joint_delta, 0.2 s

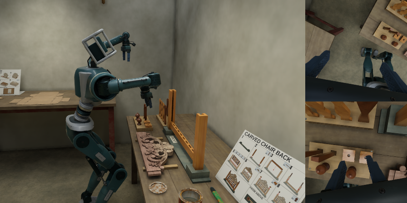R joints 99 18 -104 103 -99 76 82, 453 -15 896, 26 1 -97, 8 -100 1, 44. L joints 155 51 -125 80 -57 115 -156, 399 370 1229, 0 0 -100, 0 -100 0, 110. Torso joints 342. Base. Camera -293 -1610 1419, 42 87 -27, 90 -43 2

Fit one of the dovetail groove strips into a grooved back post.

R485371516371516540610500 L500500500500500500501500 B500500500
